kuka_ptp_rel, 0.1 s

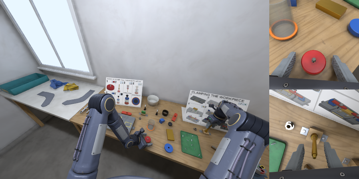R joints 31 47 -11 55 -9 66 -46, 509 -565 92, 0 0 -100, 19 -98 0, 40. L joints -18 60 -1 123 -29 -37 -19, 411 -75 17, 38 -67 -64, -87 -49 0, 74. Torso joints 567. Base. Camera 61 4 747, 81 6 -58, 7 -100 0

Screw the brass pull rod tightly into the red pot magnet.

R: GRIP(0.0)
L: PTP_REL {A1 -0.16, A2 0.02, A3 0.01, A4 -0.02, A5 0.18, A6 -0.01, A7 -0.01}
L: GRIP(34.0)
